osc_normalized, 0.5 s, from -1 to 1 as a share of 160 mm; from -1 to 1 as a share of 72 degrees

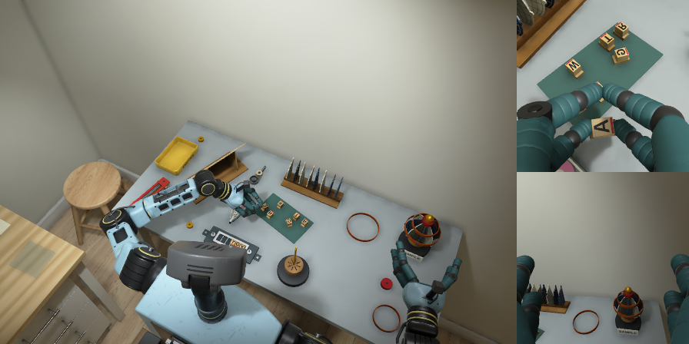R 369 -389 459, 98 19 -9, 18 -98 -7, 112, tips 19 -66 131, 19 66 131, -19 66 131, -19 -66 131. L 513 141 96, 38 -62 -69, -86 -51 -1, 0, tips 19 6 130, 19 -7 130, -19 -16 131, -19 17 131. Base. Camera -180 -255 1366, 52 29 -80, 47 -88 -1

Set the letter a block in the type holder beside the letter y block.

[0.000, 0.000, 0.000, 0.000, 0.000, 0.000, -1.00, 0.000, 0.000, 0.000, 0.000, 0.000, 0.000, 0.000, 0.000, 0.000, 0.000, 0.000, 0.000, -0.667, 0.144, -0.094, -0.004, -0.001, -0.404, 0.99, 0.000, -0.007, -0.003, 0.000, 0.006, -0.001, 0.000, 0.000, 0.000, 0.000, 0.000, 0.000, 0.000, 0.000, 0.000]
